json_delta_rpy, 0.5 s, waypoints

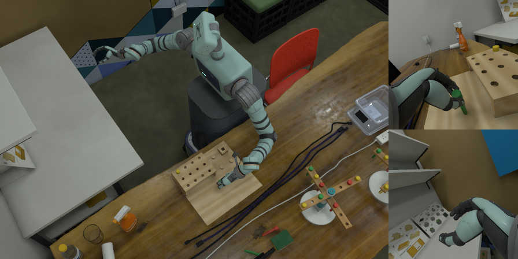R 525 -428 349, 97 -4 -23, 0 -99 15, 42, tips 13 12 104, 18 67 105, 3 67 105. L 372 431 93, 19 -40 -89, -97 -24 -10, 16, tips 13 -24 105, 18 -53 106, 3 -53 106. Base. Camera 849 931 1809, -28 -41 -87, -80 60 -3

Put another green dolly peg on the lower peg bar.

{"right": {"position": {"x": 0.1, "y": 0.0, "z": -0.1}, "grip": 0.53, "index": {"index_x": 0.0, "index_y": -0.2, "index_z": 0.0}, "middle": {"middle_x": 0.0, "middle_y": -0.2, "middle_z": 0.0}}, "left": {"position": {"x": -0.3, "y": -0.5, "z": 15.3}, "grip": 0.00, "thumb": {"thumb_x": 0.9, "thumb_y": -12.5, "thumb_z": -3.8}, "index": {"index_x": 0.1, "index_y": 7.0, "index_z": -2.4}, "middle": {"middle_x": -0.1, "middle_y": 4.3, "middle_z": -1.6}}, "base": {"forward": 0.0, "left": 0.1, "turn_left": 0.0}}
